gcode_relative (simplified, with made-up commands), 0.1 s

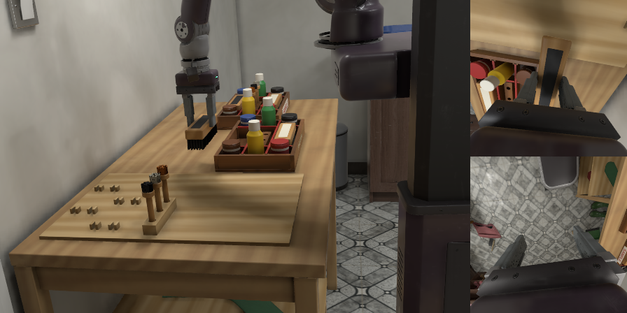R 312 -158 354, 0 0 -100, 0 100 0, 94. L 254 524 135, -1 0 -100, 11 99 0, 43. Base. Camera -994 297 480, 94 11 -33, 9 -99 -8

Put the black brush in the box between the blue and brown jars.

T2 G91 G1 X20.3 Y-9.9 Z1.4 A0.0 B0.0 C0.3 S33.6
